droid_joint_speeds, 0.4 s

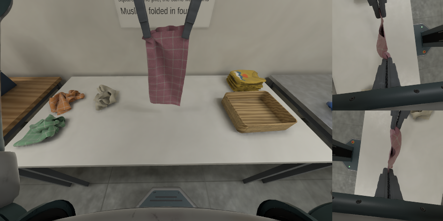R joints 141 18 -126 77 -26 84 -48, 586 -67 454, -9 24 -97, 100 2 -9, 2. L joints 121 21 -86 74 125 -105 -27, 588 65 455, -10 -17 -98, -99 1 10, 2. Torso joints 653. Base. Head 0 49. Camera 134 0 575, 66 0 -75, 0 -100 0

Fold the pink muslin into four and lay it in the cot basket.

[-0.03, 0.00, 0.07, -0.03, -0.07, 0.06, 0.05, 0.96, 0.02, -0.01, -0.04, -0.01, 0.03, 0.00, -0.03, 1.00, 0.000, 0.000, 0.000, 0.000, 0.00, 0.00]
